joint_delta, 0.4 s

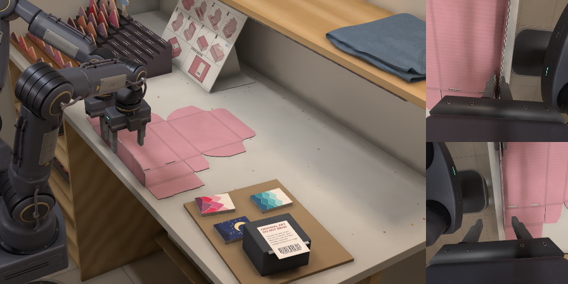R joints 2 6 25 110 -14 69 -61, 358 -131 116, 1 15 -99, 100 -1 1, 65. L joints -8 24 23 109 -25 59 -45, 387 60 40, 0 -10 -99, -100 1 0, 11. Torso joints 356. Base. Camera -262 -1525 1043, 46 72 -52, 85 -53 2

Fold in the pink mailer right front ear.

R519444483661488402496505 L500502500498500501500498 B500500500
